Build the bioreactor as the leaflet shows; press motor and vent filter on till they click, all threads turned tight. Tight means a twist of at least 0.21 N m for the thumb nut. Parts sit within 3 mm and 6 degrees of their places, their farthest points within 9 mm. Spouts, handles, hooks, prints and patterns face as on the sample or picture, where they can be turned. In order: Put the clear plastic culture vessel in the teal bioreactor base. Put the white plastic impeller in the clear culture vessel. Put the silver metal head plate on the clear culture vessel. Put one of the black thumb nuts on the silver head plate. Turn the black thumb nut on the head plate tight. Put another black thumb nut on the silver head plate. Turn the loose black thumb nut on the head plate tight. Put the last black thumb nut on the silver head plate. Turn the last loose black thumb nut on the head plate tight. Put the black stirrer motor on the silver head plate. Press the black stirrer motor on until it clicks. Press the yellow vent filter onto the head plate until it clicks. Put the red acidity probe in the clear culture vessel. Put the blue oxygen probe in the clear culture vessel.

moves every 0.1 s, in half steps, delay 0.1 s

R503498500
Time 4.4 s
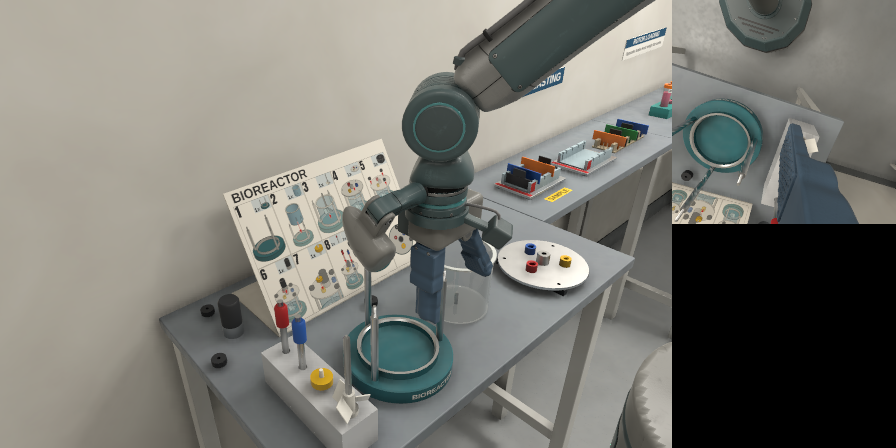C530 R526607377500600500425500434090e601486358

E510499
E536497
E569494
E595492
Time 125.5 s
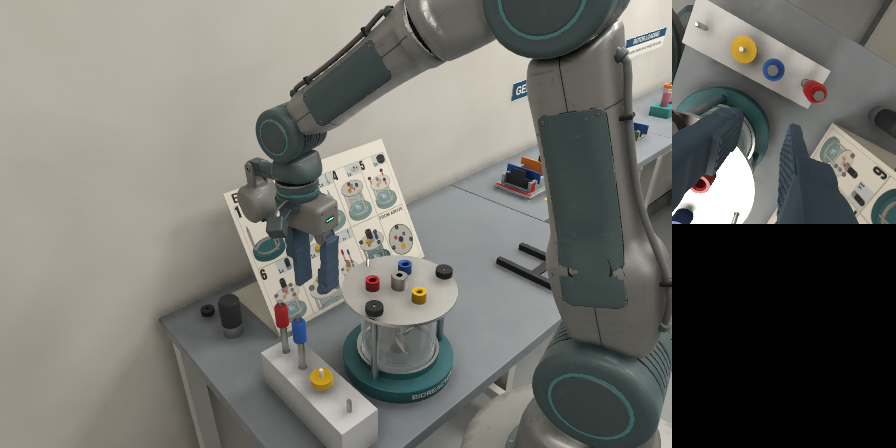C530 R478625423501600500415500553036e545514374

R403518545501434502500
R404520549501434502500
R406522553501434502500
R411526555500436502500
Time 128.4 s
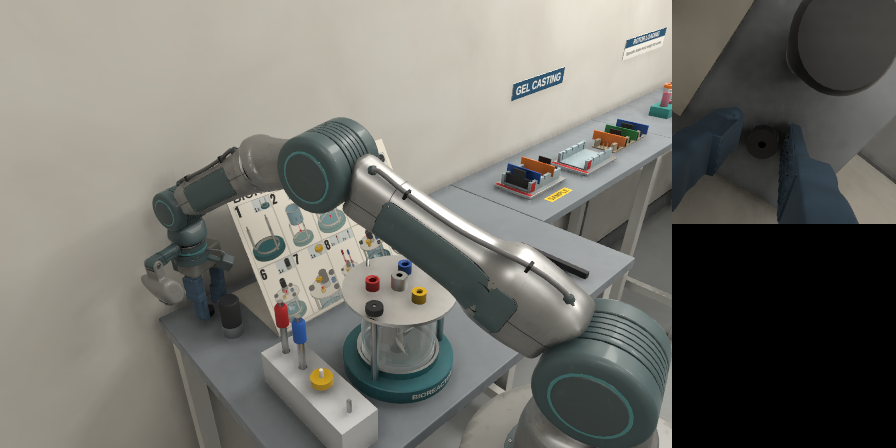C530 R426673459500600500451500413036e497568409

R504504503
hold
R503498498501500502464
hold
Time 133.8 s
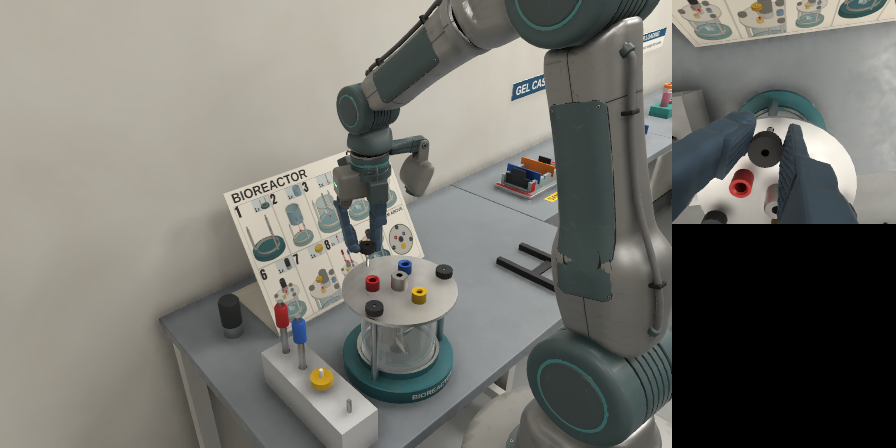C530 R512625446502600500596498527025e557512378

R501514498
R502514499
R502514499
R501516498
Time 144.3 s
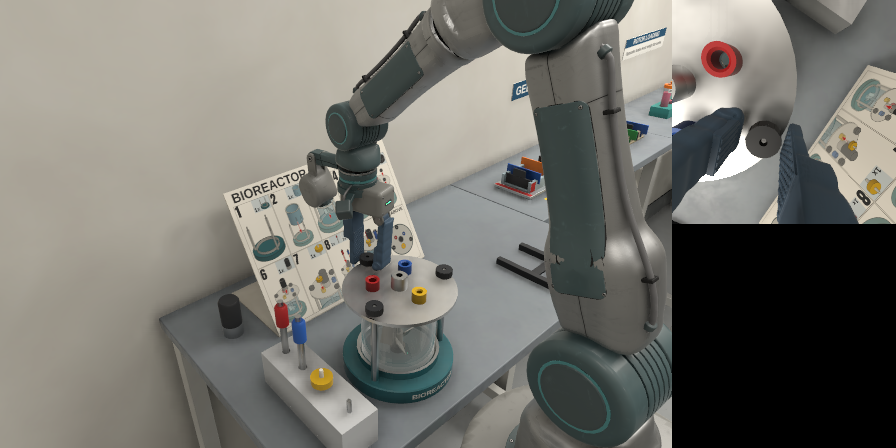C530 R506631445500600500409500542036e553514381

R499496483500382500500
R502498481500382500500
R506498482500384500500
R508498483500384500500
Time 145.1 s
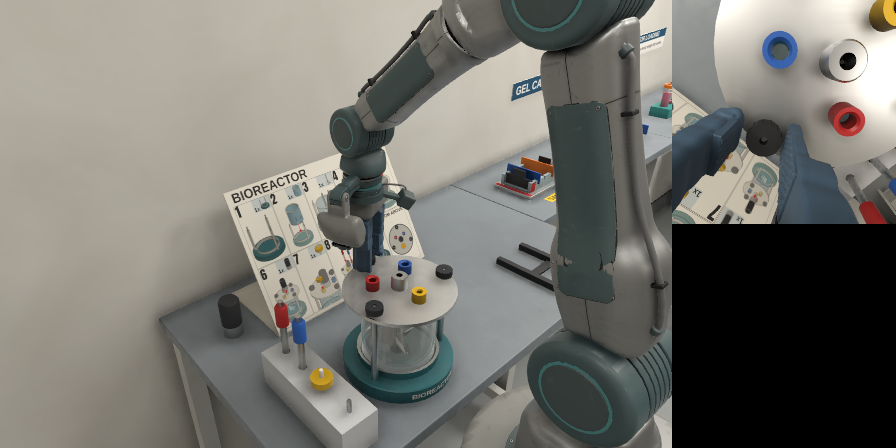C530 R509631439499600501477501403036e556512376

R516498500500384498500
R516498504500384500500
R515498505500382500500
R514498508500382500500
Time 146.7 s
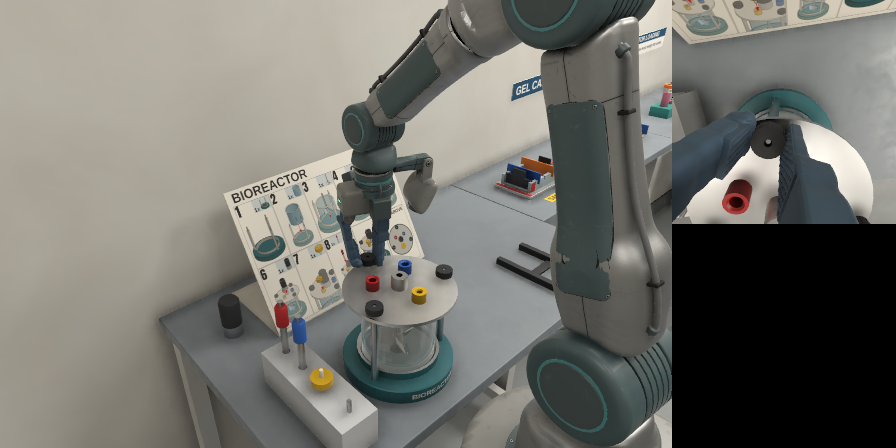C530 R513631443500600501599500512025e557512378

R498498484500612502500
R495498484500616502500
R493498485499618503500
R490498487499618503500
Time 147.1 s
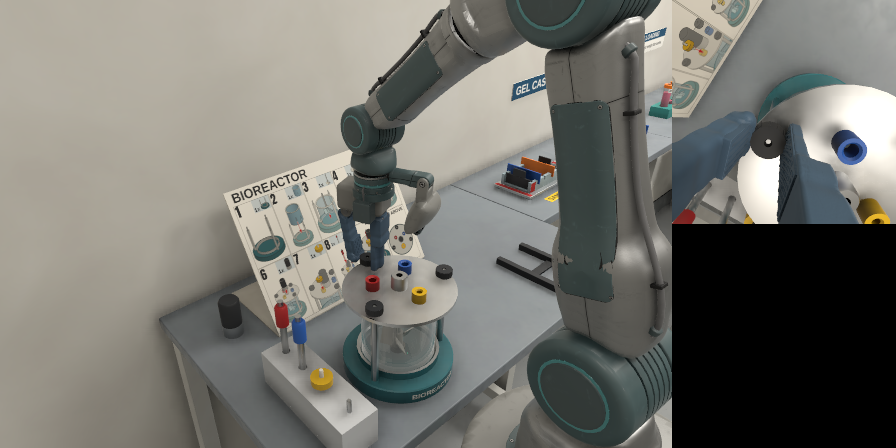C530 R512631441500600501573500432025e557512377

R488498490500618503500
R487498494501618503500
R486498497501616503500
R486498498502616502500
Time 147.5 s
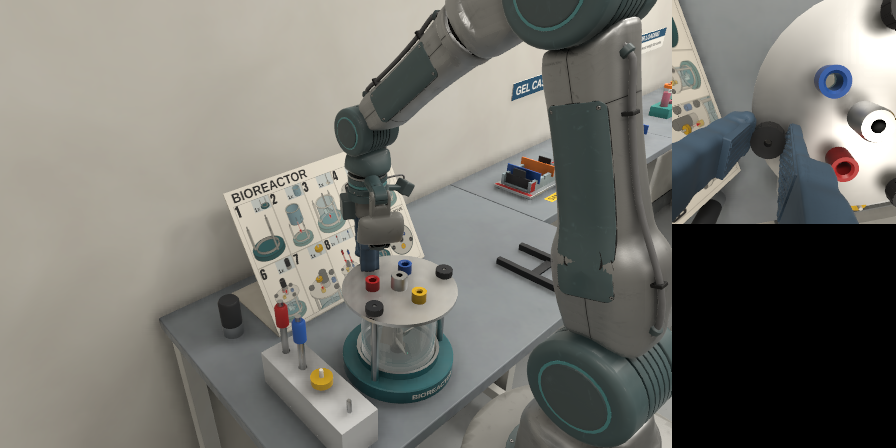C530 R510631440501600500494500400025e556512377

R486498503502618502500
R487496506501618502500
R490496508501618502500
R492496509501618501500
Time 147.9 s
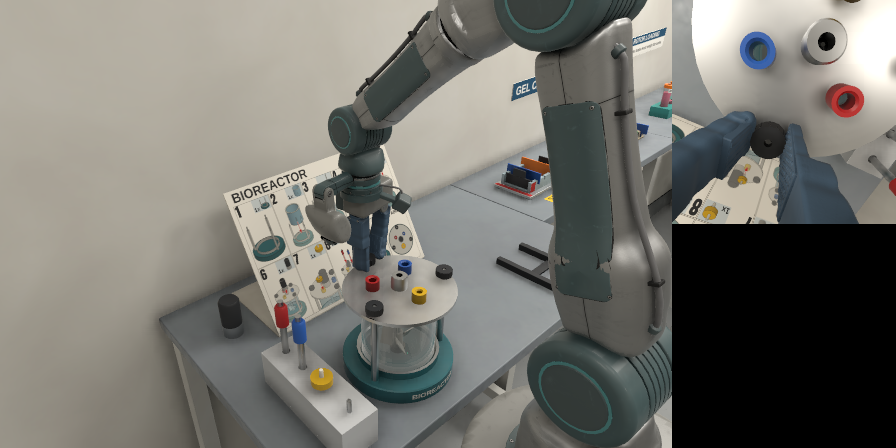C530 R507631441500600500419500442025e554513378

R495496511502616501500
R497496512502616501500
R500496512502618500500
R504498512502618500500
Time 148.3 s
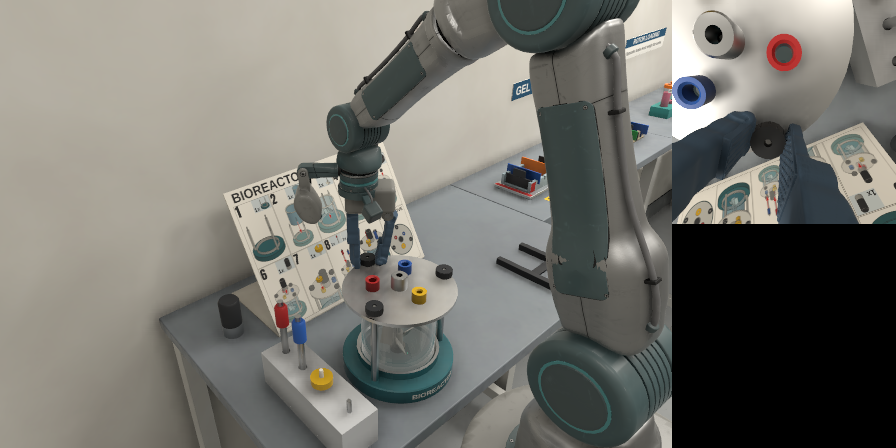C530 R506631444499600500403499526025e554513380

R507498511502618499500
R509498509501618497500
R511498507500618497500
R512498504500616500500
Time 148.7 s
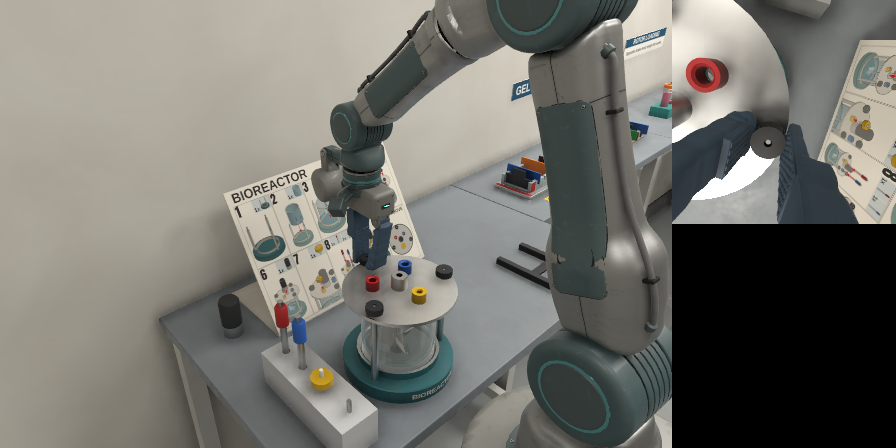C530 R508631446499600501459499591025e554514381

R513498499500616500500
R513498499500610500510
R508496496500570500500
hold
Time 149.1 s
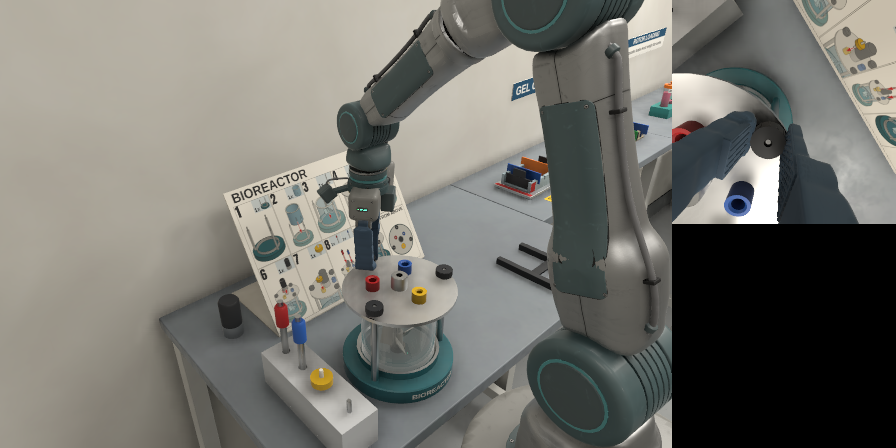C530 R510631446499600501527499596027e555513380

R501498497
R501498497499492498500
R496498501499452498500
R489496504500406500500
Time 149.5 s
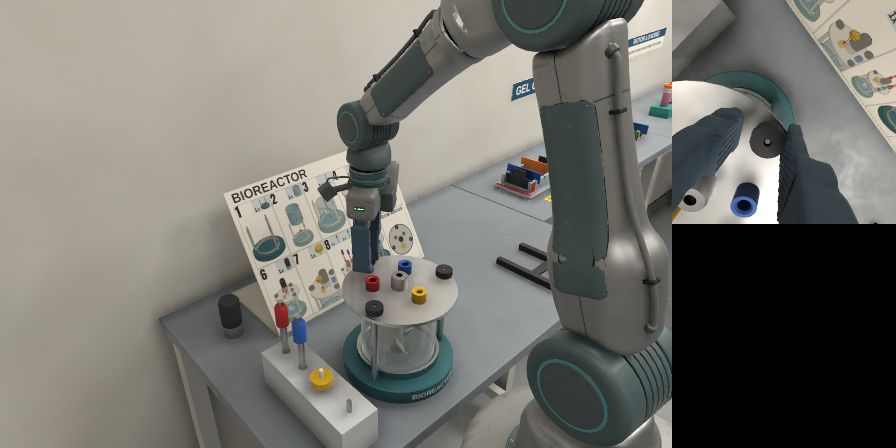C530 R510631447500600501517499599036e555513381

R486496500500386500500
R486498494500382500500
R486498490500382500500
R489498487500382500500
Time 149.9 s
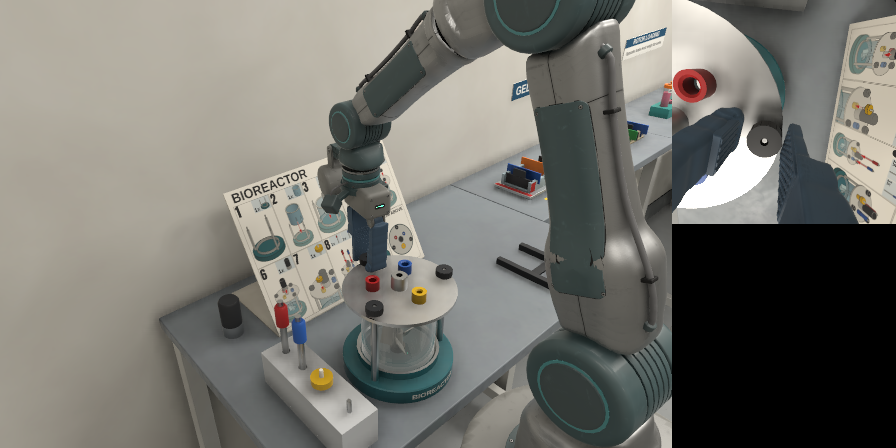C530 R507631446500600501436500576036e553514381

R492498485500382500500
R495498484498384501500
R499496483498384501500
R502498481500382500500
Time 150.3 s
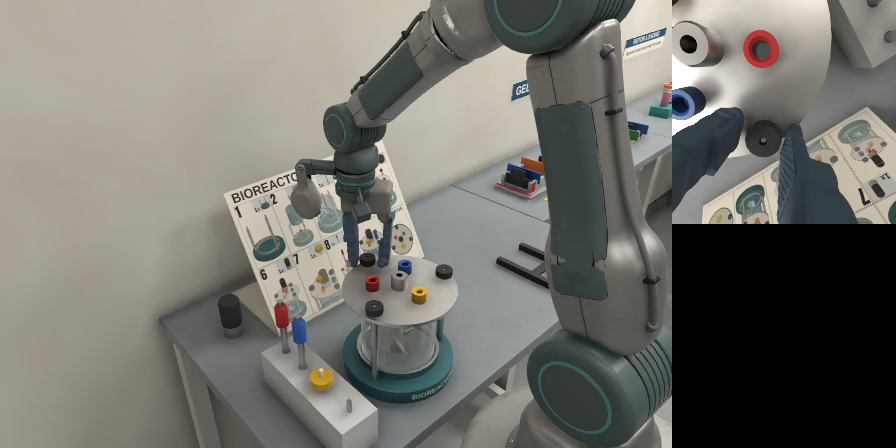C530 R505631443500600500400500510036e553514380

R506498482500382500500
R510498484500382500500
R512498486500384500500
R514498488500384500500
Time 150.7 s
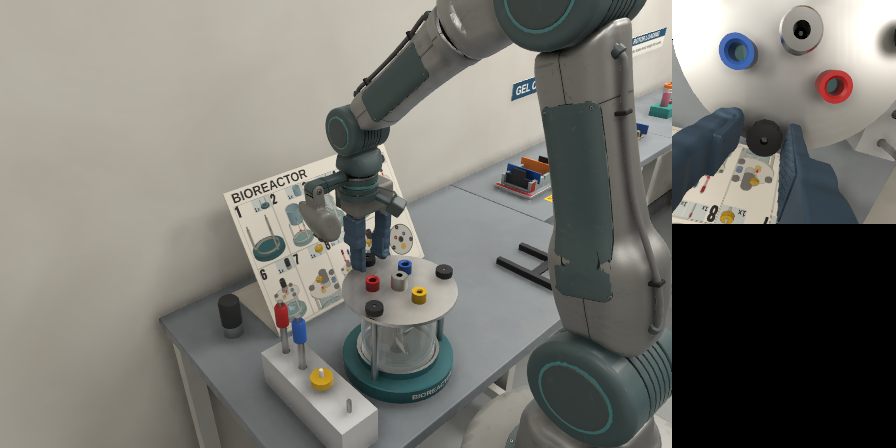C530 R507631440500600501438500422036e555512377

R515496493500382500500
R518498496500382500500
R518498498500382500500
R516498502500382498500
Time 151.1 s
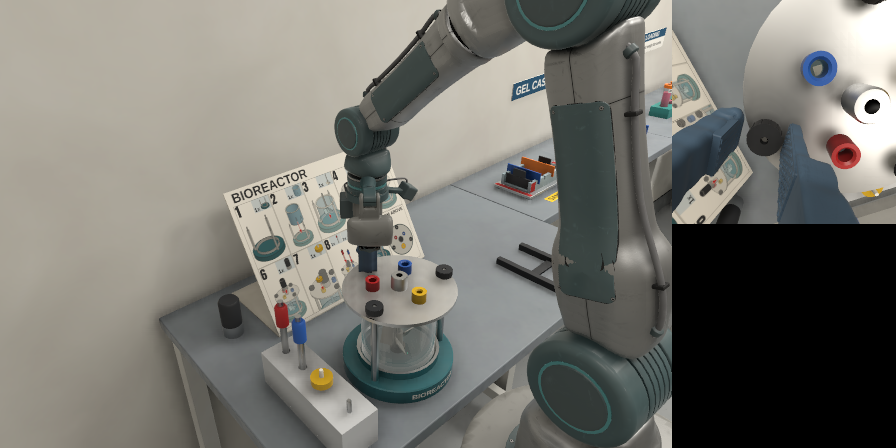C530 R510631439499600501521501402036e557512376

R515498507500384498500
R514498509500384500500
R512498511500382500500
R509498514500382500500
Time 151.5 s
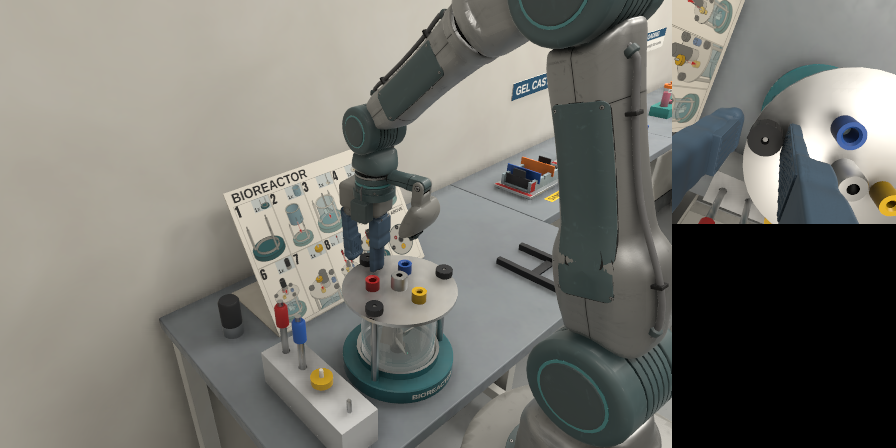C530 R513631441499600500589501454036e557512377

R504498516502382499500
R501498512502390499500
R498498506500432500500
R496496499500476500500
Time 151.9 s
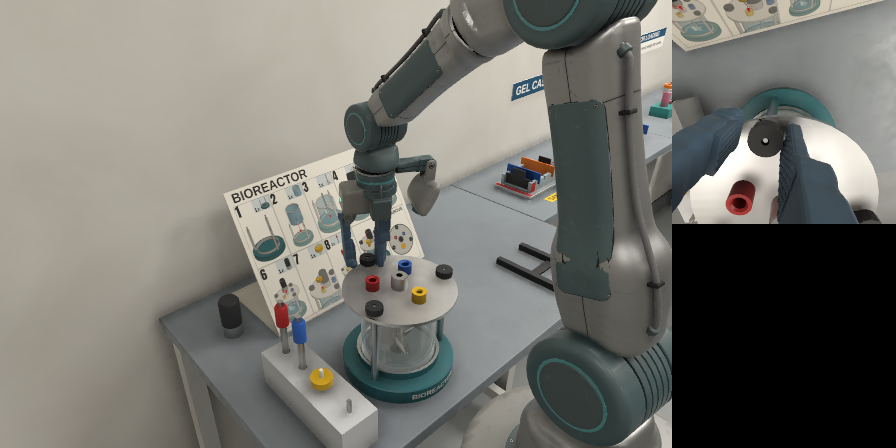C530 R513631444500600500597500526036e557512378

R497496497
hold
R499498498
hold
R499498498500500500464
hold
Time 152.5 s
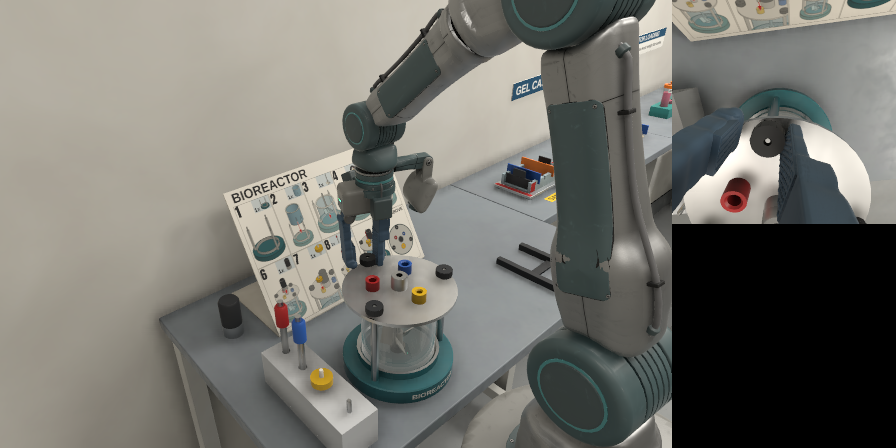C530 R513631444500600500596500527036e556512378

hold
hold
hold
hold
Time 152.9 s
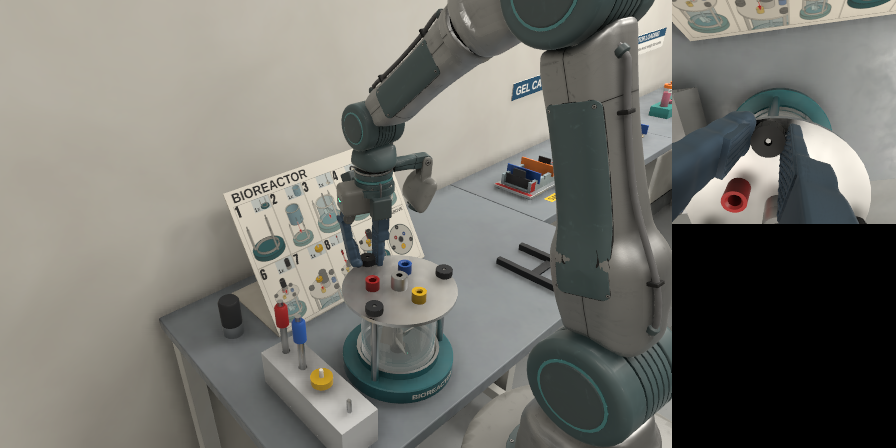C530 R513631444501600500596499527025e556513379

R501498498499508502500
R500498492501550502500
R501498488501594502500
R498498486500614502500
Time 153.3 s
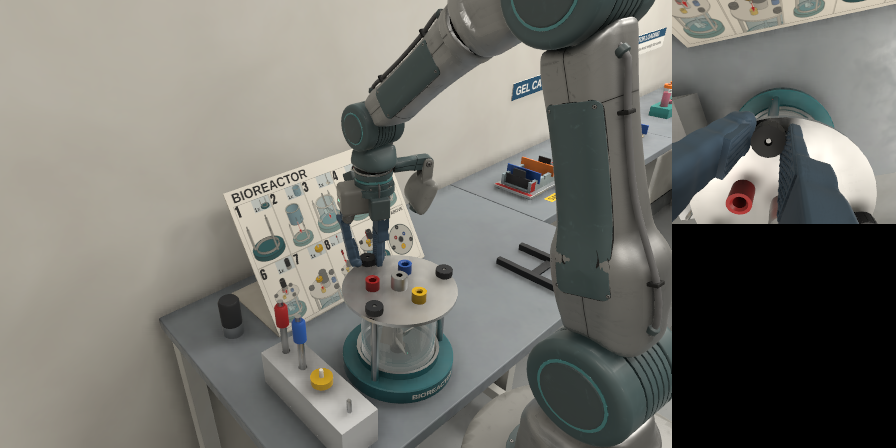C530 R513631443500600501599499512025e557512378

R495498484498618502500
R493498485499618503500
R491498489499616503500
R489498491500616503500
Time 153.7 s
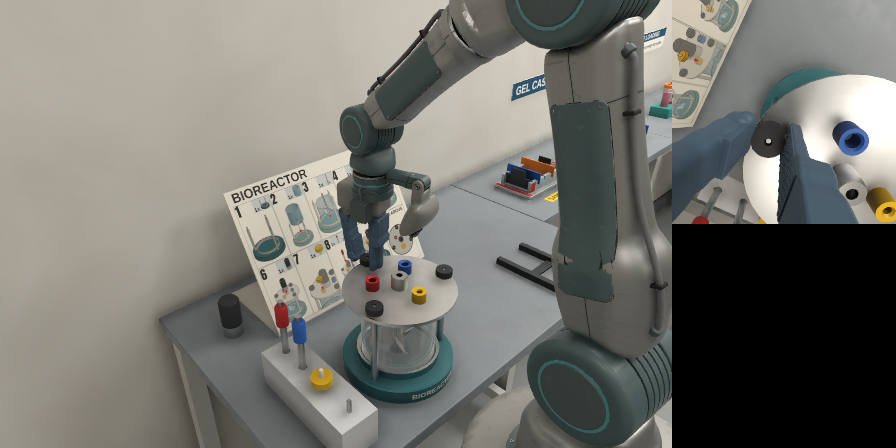C530 R512631441501600500565500424025e557512377

R487498494501618503500
R486498497501618503500
R486498500502618502500
R486498503502618502500
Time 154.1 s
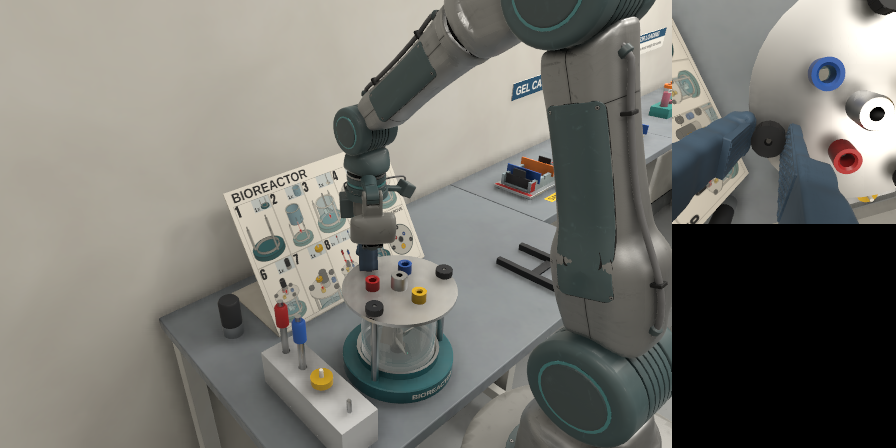C530 R509631440500600500494500400025e556512377

R489498505502616501500
R491498508503616501500
R492498509503618500500
R495498511503618500500
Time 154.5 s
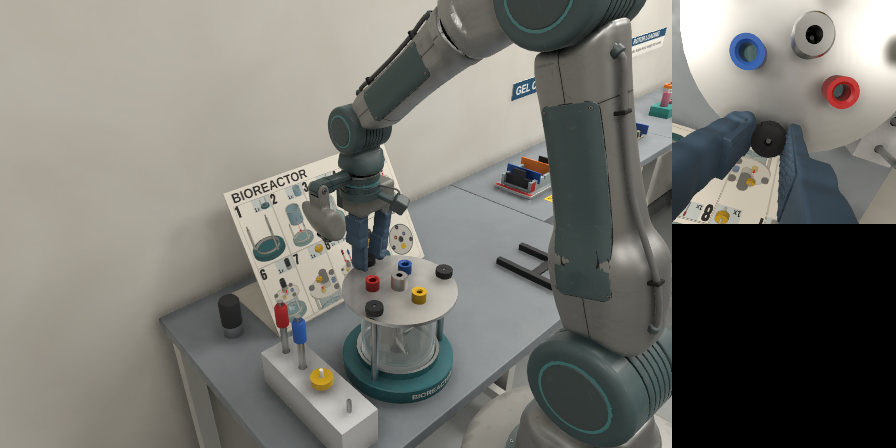C530 R507631441500600499413499451025e554513379

R497498512503618499500
R500498510502618498500
R504498510502616498500
R506498509501616498500
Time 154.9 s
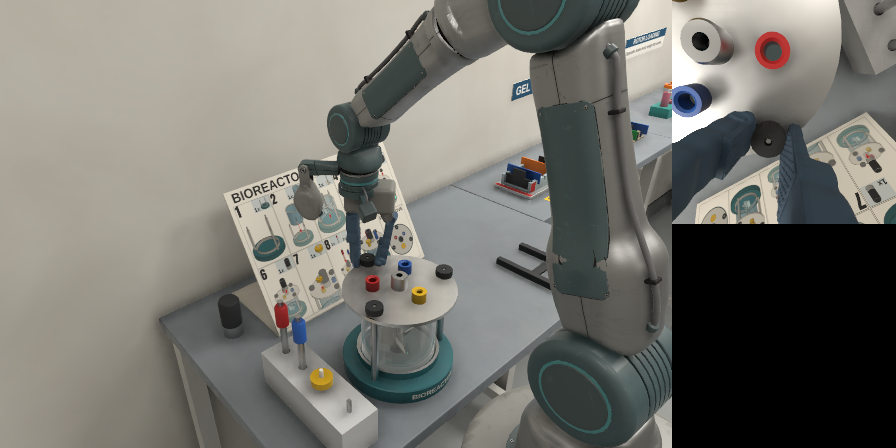C530 R507631444499600500407499536025e554513380

R509498509501618497500
R511498507499618498500
R512498504498618499500
R513498499501618498500
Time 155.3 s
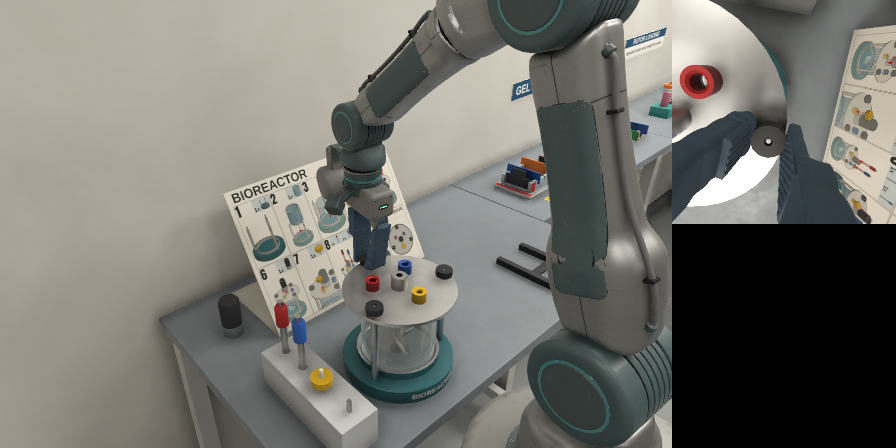C530 R509631446499600500469499595025e554513381

R513498499500610498510
R508498496500568498500
R503498497500524498500
hold
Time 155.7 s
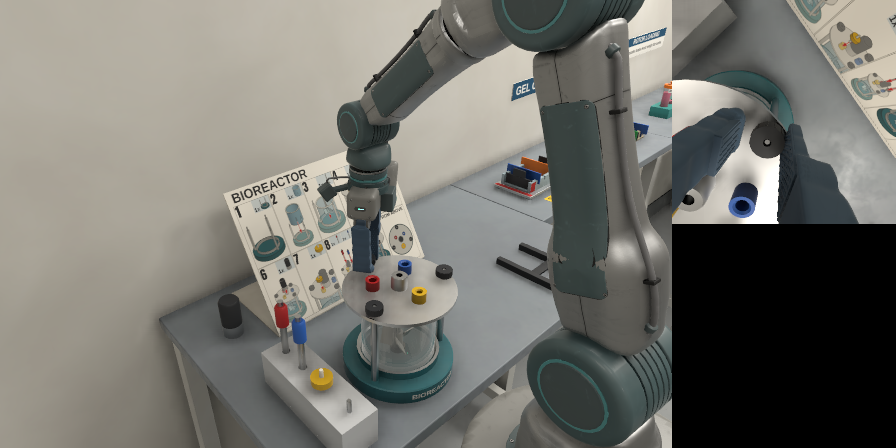C530 R510631446500600501531499595036e555513380

R501498496500490500500
R496496499500450500500
R490496503500408500500
R486498500500386500500
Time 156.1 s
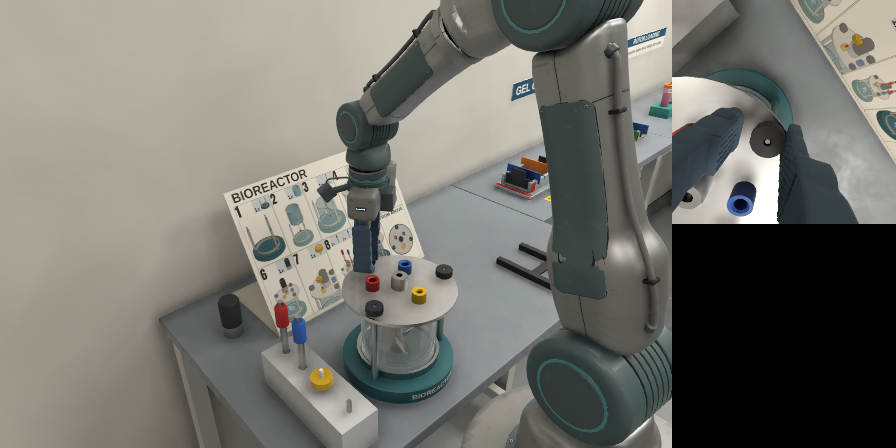C530 R510631447500600501507499600036e554513381

R484498496500382500500
R486496490500382500500
R489498487500382500500
R492498485500382500500
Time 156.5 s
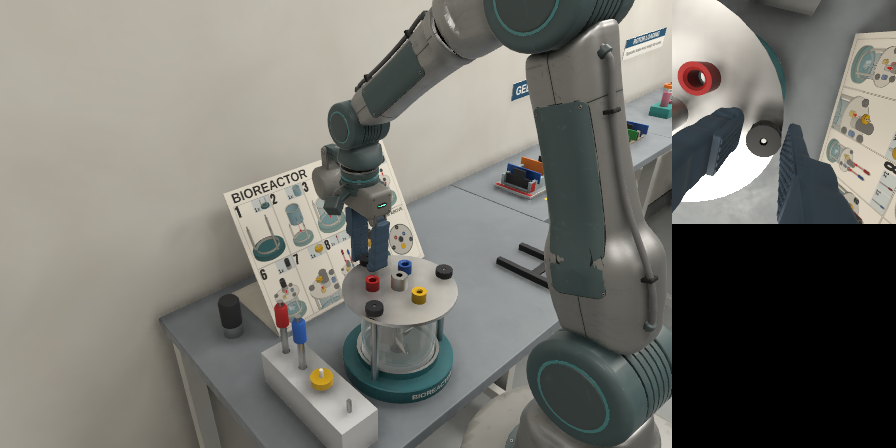C530 R507631446500600501428500569036e553514381

R495498484500382500500
R499498483500384500500
R502498481498384500500
R506498482498382500500
